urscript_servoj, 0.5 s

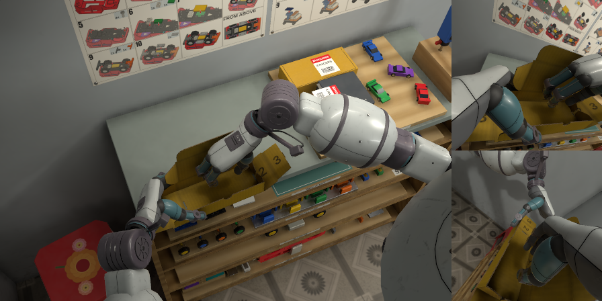R joints 75 25 -58 102 72 -72 -40, 646 93 853, 14 4 -99, -14 99 2, 46, tips 21 25 154, 30 92 155, 6 91 154. L joints 20 22 5 121 53 -60 35, 622 195 830, 15 -77 -63, -98 -18 -1, 88, tips 22 -1 154, 29 -110 156, 6 -110 155. Torso joints 444. Base. Camera 62 267 1863, 53 -16 -83, -28 -96 0
servoj([1.3137, 0.4385, -1.0043, 1.7866, 1.2539, -1.2528, -0.6981]) # right
rq_move(156) # right
set_thumb([0.021, 0.025, 0.154]) # right
set_index([0.030, 0.092, 0.155]) # right
set_middle([0.006, 0.091, 0.154]) # right
servoj([0.3562, 0.3891, 0.0907, 2.1044, 0.9201, -1.0445, 0.6028]) # left
rq_move(66) # left
set_thumb([0.022, -0.001, 0.154]) # left
set_index([0.029, -0.110, 0.156]) # left
set_middle([0.006, -0.110, 0.155]) # left
set_torso([0.444])
set_base([0.000, 0.000, 0.0000])

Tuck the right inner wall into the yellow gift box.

servoj([1.2516, 0.5852, -0.8344, 1.7615, 1.5200, -1.2197, -0.9345]) # right
rq_move(160) # right
set_thumb([0.022, 0.026, 0.153]) # right
set_index([0.030, 0.090, 0.155]) # right
set_middle([0.006, 0.090, 0.154]) # right
servoj([0.4257, 0.4016, 0.0654, 2.0339, 0.9440, -1.0519, 0.5836]) # left
rq_move(98) # left
set_thumb([0.020, -0.014, 0.155]) # left
set_index([0.029, -0.109, 0.156]) # left
set_middle([0.006, -0.098, 0.154]) # left
